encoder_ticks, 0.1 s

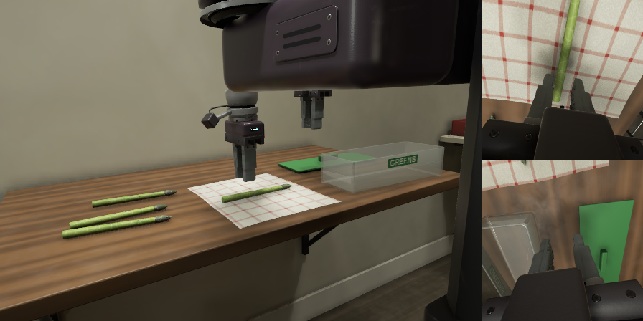R joints 1 37 20 104 0 18 -92, 432 -196 149, 1 0 -100, 100 0 1, 30. L joints -24 43 35 93 2 8 -68, 379 42 59, 1 -1 -100, -100 0 -1, 26. Torso joints 868. Base. Camera -251 383 250, 86 -45 -22, -47 -88 -4
2060,2464,2274,3236,2053,2258,1004,30,1770,2543,2443,3108,2074,2139,1275,26,868,0,0,2048

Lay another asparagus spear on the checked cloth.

2060,2465,2273,3236,2052,2258,1005,30,1855,2515,2468,3145,2084,2107,1173,26,868,0,0,2048
